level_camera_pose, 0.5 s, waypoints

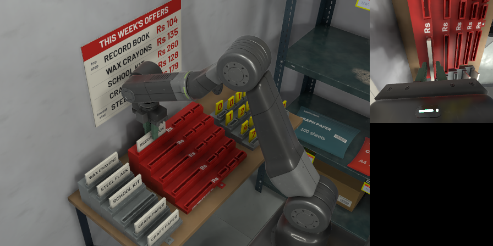R -110 956 1022, 1 100 0, 76 -1 -65, 22. Base. Camera 1129, 0 67 75, 100 0 0
R472739505501600500576499435022 B500500500

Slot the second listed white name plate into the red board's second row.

R472736505501600500576500435022
